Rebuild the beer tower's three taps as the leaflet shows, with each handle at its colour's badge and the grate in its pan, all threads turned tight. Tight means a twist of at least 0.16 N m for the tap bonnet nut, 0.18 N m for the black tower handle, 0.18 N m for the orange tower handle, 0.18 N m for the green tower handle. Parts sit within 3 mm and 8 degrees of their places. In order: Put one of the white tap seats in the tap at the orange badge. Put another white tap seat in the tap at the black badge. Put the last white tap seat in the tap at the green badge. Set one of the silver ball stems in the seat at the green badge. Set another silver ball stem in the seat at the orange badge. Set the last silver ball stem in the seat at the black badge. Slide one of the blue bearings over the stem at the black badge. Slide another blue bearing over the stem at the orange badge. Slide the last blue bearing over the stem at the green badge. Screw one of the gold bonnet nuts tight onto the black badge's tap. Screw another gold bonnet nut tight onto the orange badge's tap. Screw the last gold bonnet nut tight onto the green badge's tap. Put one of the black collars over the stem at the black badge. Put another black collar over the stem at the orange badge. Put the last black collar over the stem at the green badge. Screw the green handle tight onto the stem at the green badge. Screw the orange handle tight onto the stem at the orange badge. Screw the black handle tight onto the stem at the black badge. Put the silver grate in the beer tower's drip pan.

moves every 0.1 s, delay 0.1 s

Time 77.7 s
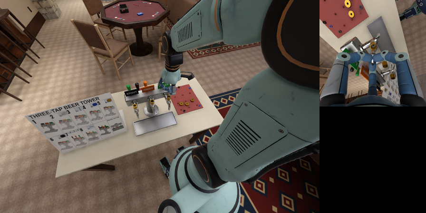C559 R513612340500600500432499427003t500491632i508504632m491505632e537506270

hold
hold
hold
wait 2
R500501501
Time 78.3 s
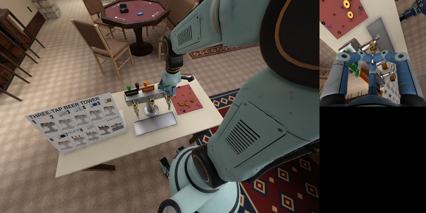C559 R513614340500600500432500427003t500491632i508504632m491505632e537506270

R501503501
R501505501
R501506500t500504497i494498497m507496495
R500506500
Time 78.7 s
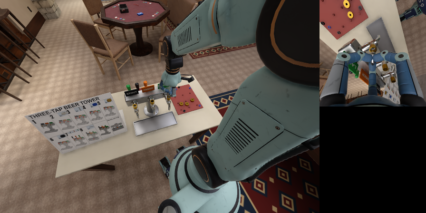C559 R513615340500600499432500427003t500491632i508504632m491505632e537506271

R500505500
R500505500
R500505500
R500506500
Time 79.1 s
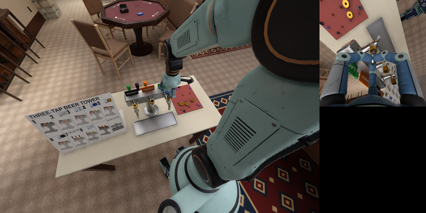C559 R513618340500600499432500427003t500491632i508504632m491505632e536506272

R500506500
R500505500
R500505500
R500506500
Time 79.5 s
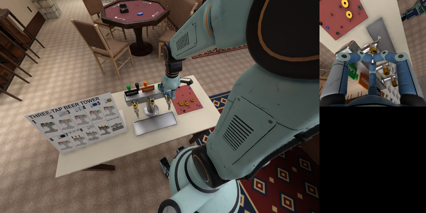C559 R513620340500600499432500427003t500491632i508504632m491505632e536507274

R500506500
R500505500
R500505500
R500504500
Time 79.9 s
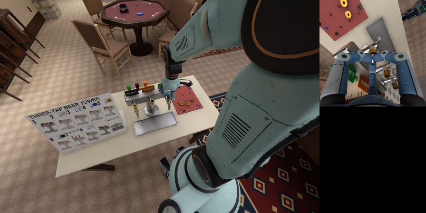C559 R513623340500600499432500427003t500491632i508504632m491505632e535507275

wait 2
Rt500503498i496498497m505497496
Rt500501499i498499499m502499499
Rt500499500i501501500m499500500
Rt500497500i503502500m497501500
R500500500t500495500i504503500m496502500
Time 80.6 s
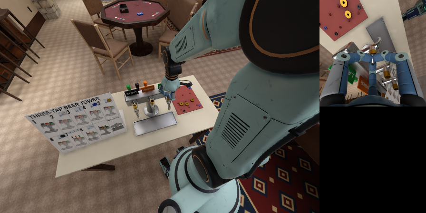C559 R513623340500600500432500427005t500490632i509505632m490505632e535507276

Rt500490501i508505500m492505500
Rt500493500m495504500
Rt500496500
R500498500t500500501i501500501m500500501
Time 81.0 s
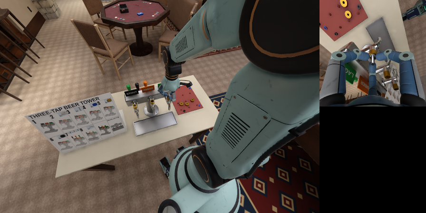C559 R513623340500600499432500427021t500481632i515509632m484509632e535507276

R500489500t500501501
R499479501
R493475505
R484475511
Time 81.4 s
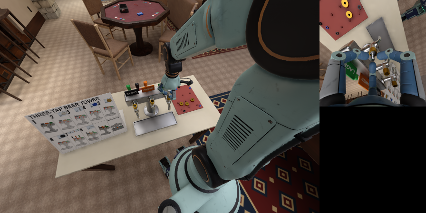C559 R513619340500600500432500427021t500482633i517509633m484509633e536506273

R472478520
R463481527
R458486531
R457491531
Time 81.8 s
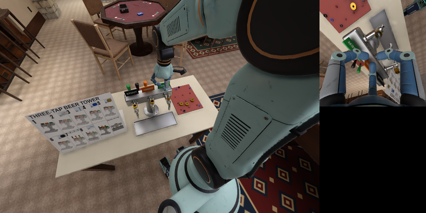C559 R502608348500600500432500427021t500482633i516509633m484509633e534508277

R456498531
R457506530
R458516530
R461524528
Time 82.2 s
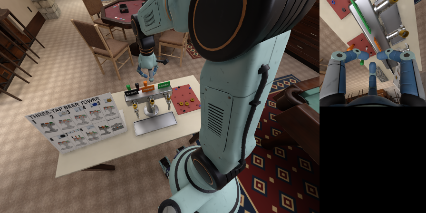C559 R483607362501600499432500427021t500482633i516509633m484509633e524515292

R466533525
R471540521
R476546517
R481550514
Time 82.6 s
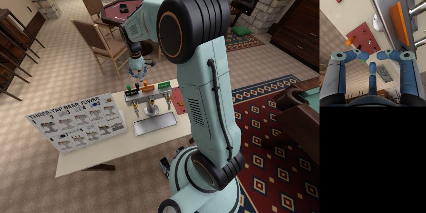C559 R468620372501600499432500427021t500482633i516509633m484509633e512526306

R487552510
R491554507
R495554504
R497550502
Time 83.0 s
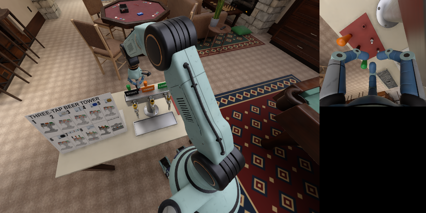C559 R462642377501600499432500427021t500482633i516509633m484509633e505539315

R499539501
R500525500
R501512500
R500506500
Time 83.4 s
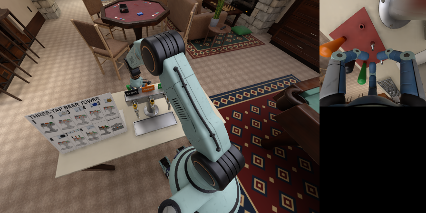C559 R461659378500600499432500427021t500482633i516509633m484509633e501547320

hold
hold
hold
R500508500
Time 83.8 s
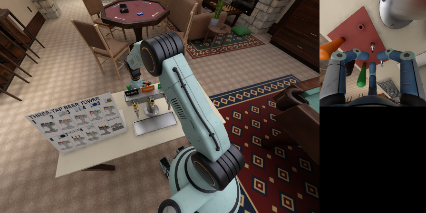C559 R461661378500600500432500427021t500482633i516509633m484509633e501548320

R499516500
R499522501
R499523501501499500500
R500519500
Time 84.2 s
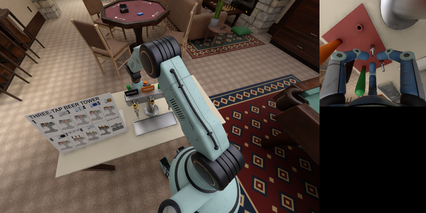C559 R460668378500600500432500426021t500482633i516509633m484509633e500551322

R500514499
R500510500
R500507500
R500503500
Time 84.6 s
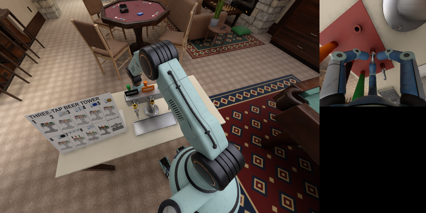C559 R460674378500600500433500426021t500482633i516509633m484509633e498555324

hold
Rt500505500i495498500m505497500
hold
Rt500505500i495497500m505497500
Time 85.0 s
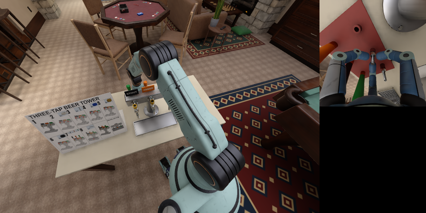C559 R460674378500600500433500426016t500484633i514508633m486508633e498555324

Rt500505500i495497500m505497500
Rt500505500i495497500m505497500
Rt500505499i495497499m505497499
Rt500501498i498499498m502499498
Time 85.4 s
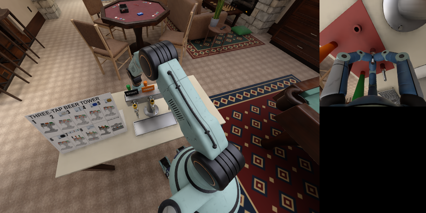C559 R460674378500600500433500426005t500490633i509505634m491505634e498555324

Rt500502497i496498496m504498496
Rt500504496i493496494m507496494
Rt500505496m508496494
Rt500505497m507496495
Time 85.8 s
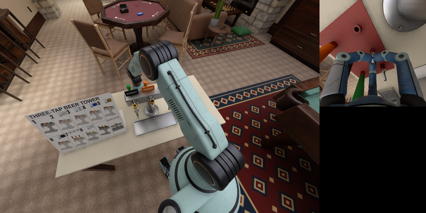C559 R460674378500600500433500426003t500490632i508505632m492504632e498555324

hold
hold
R500493500
R500486500
R500480500
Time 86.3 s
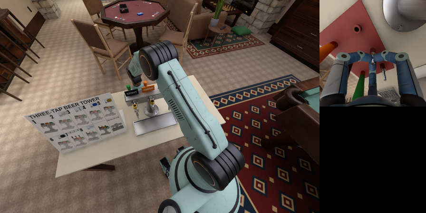C559 R460673378500600500433500426003t500491632i508505632m492504632e498555323

R500475500
R500463500
R501454499
R501447498
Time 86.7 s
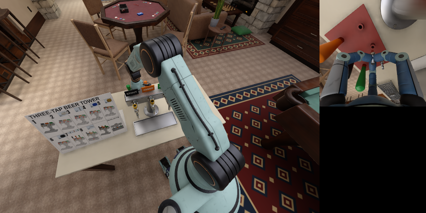C559 R460662378500600501433500426003t500491632i508505632m492504632e501548320

R502446497
R503446495
R504446493499499500500
R506447491
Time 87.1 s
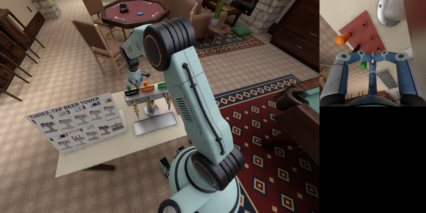C559 R461638377500600501433500426003t500491632i508505632m492504632e506536313

R508447489
R510449484
R513452480
R517458474500499500500
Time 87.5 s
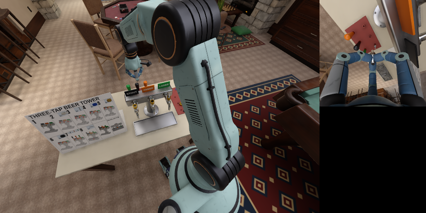C559 R464616371499600500433500425003t500491632i508505632m492504632e512525304

R520465468
R525475461
R528488457
R529501456499499499500
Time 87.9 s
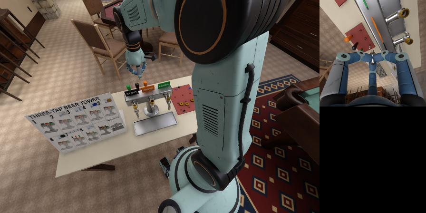C559 R473600358499600501434500425003t500491632i508505632m492504632e522514289

R528513457
R525523460
R522527465
R514524478
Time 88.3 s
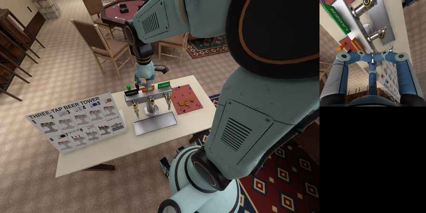C559 R485605339499600501435500424003t500491632i508505632m492504632e532507275

R507518489
R503511495
R501505498
hold
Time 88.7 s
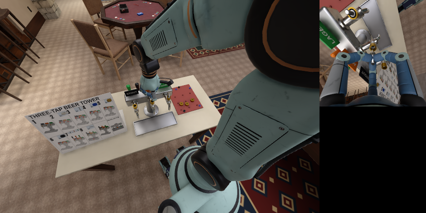C559 R489613333500600500435500424003t500491632i508505632m492504632e534507272

R500500500
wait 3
R500502500
R500504501
R500505501
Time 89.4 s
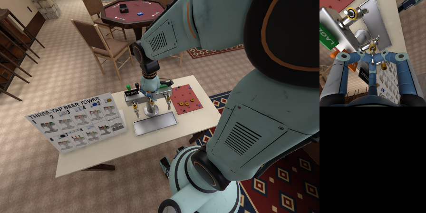C559 R489614332500600500435500424003t500491632i508505632m492504632e534507273

R500505500
R500505500
R500506500
R500506500t500504498i493496495
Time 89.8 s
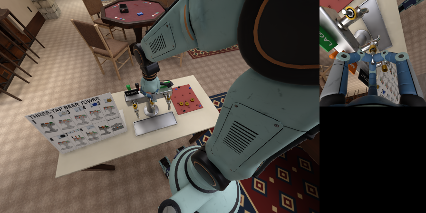C559 R489616333500600500435500424003t500491632i508505632m492504632e533507274

R500506500
R500505500
R500505500
R500505500
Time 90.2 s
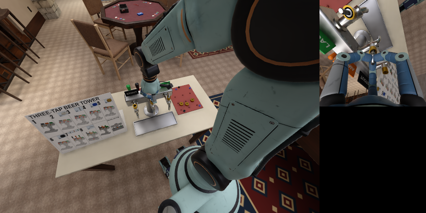C559 R489619333500600500435500424003t500491632i508505632m492504632e532507275

R500506500
R500506500
R500506500
R500505500
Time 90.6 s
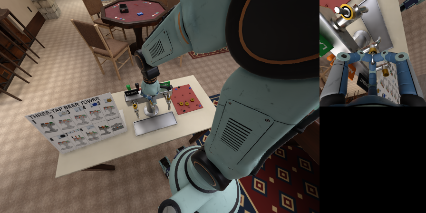C559 R489621333500600500435500424003t500491632i508505632m492504632e531508276

R500505500
R500504500
hold
hold
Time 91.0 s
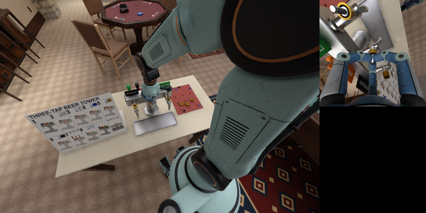C559 R489623333500600500435500424003t500491632i508505632m492504632e531508277

hold
Rt500502499i497498498m504498498
Rt500501500i499500500m501500500
R500499500t500498500i502501500m498501500
Rt500496500i503502500m496502500
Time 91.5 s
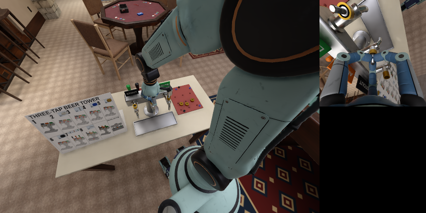C559 R489623333500600500435500424004t500490632i509505632m491505633e531508277

Rt500490500i508504499m492505499
Ri507504500
Rt500495500m495503500
hold
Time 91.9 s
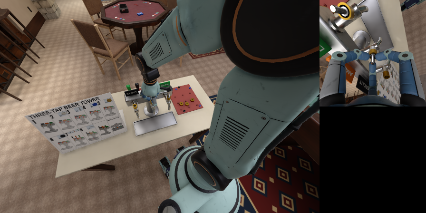C559 R489623333500600500435500424019t500482633i515508632m485509632e531508277

R500499500t500501500i499500500m500500501
R500490500i499500500m501500500
R499479500
R494472505
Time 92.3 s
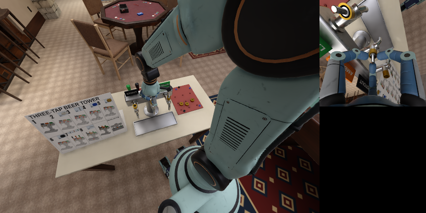C559 R489621333500600500435500424022t500481633i516510632m483510633e531508276

R486470511
R476469519
R468470525
R463474529
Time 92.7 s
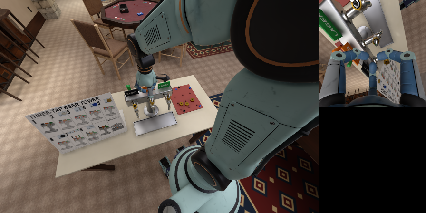C559 R483608337500600500435500424022t500481633i516510632m484510632e531508276

R461478530
R459485532
R458494533500501501500
R457506533
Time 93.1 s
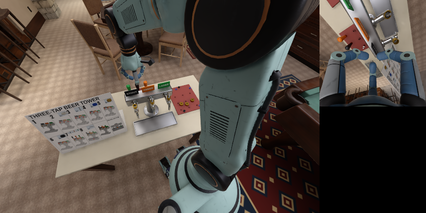C559 R467598350500600500435500424022t500481633i516510632m484510632e521513287

R460517531
R465529527
R470538523
R476545519
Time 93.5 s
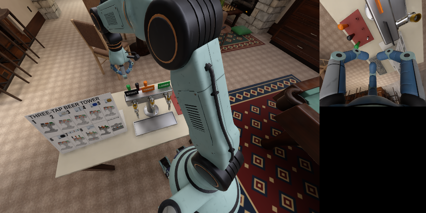C559 R450604363500600499434500425022t500481633i516510632m484510632e507525300

R481550515501501500500
R486552511
R490554508500501501500
R493555506
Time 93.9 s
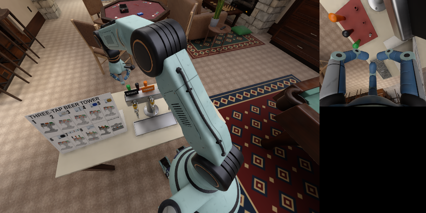C559 R442625370501600500434500425022t500481633i516510632m484510632e498538309

R495554504
R497554502
R498549501
R499538501
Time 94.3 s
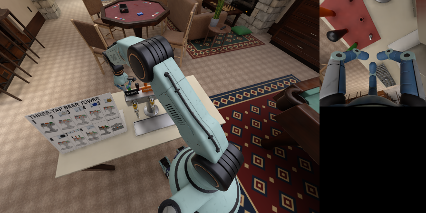C559 R439648372500600499433499426021t500481633i516510632m484510632e493549315

R500525500501501500500
R501513500
R500505500
R500501500
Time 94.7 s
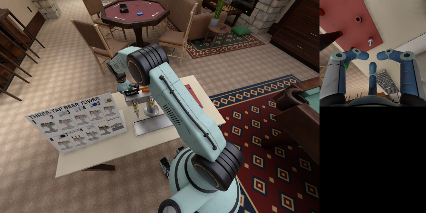C559 R439660372500600500433500426021t500481633i516510632m484510632e490555317

hold
R500500500
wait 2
R496500499
R492500498
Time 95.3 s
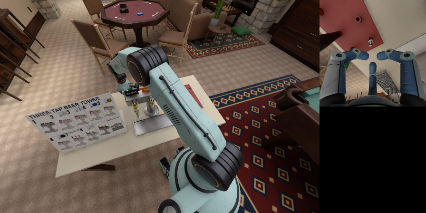C559 R439661372500600500432500426021t500481633i516510632m484510632e490555317

R491500497
R493500497
R495500499
hold
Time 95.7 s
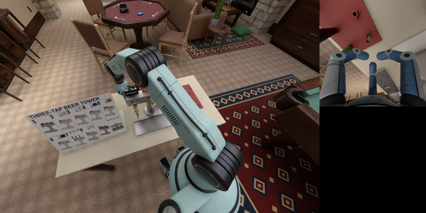C559 R435661371500600500433500426021t500481633i516510632m484510632e489556317

R499501500
hold
hold
hold
R500507498
